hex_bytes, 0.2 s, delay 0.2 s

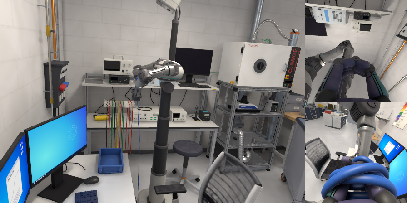R -75 294 1642, 21 23 -95, -92 -29 -27, 0, tips 0 22 80, 8 -18 87, -8 -17 88. L -132 373 1746, -20 -13 97, -98 0 -20, 0, tips 0 -17 72, 8 12 70, -8 12 70. Camera 1756, 2 26 97, 100 -8 0

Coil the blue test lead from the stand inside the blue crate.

800800800800800800FFF800800800800800800800800800800800800800800800FFF800800800800800800800800800
